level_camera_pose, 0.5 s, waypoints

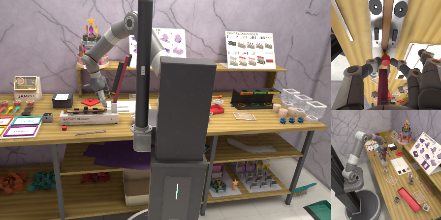R -329 611 1463, 23 97 11, -25 -5 97, 19, tips 0 -22 175, 30 94 177, 0 20 178, -30 94 177. Base. Camera 739, 3 40 92, 100 -7 0
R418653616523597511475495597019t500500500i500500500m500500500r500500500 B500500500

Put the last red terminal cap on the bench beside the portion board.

R403665638508599512434497575004t500529486m500455473
